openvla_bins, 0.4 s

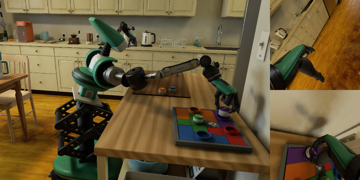R 393 81 893, -1 96 30, 79 19 -59, 37, tips 15 19 124, 24 71 125, 7 71 125, -10 43 56, -22 42 51. L -28 -433 2012, -2 95 32, -66 23 -72, 96, tips 15 12 123, 21 -106 124, 4 -106 125, -12 -107 122, -28 -104 102. Base. Camera 1284, 2 -95 -32

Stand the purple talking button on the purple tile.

128 137 130 128 128 128 58 128 128 128 128 128 128 128 128 128 128 128 128 128 128 128 128 128 128 128 128 128 255 128 128 128 128 128 128 128 128 128 128 128 128 128 128 128 128 128 128
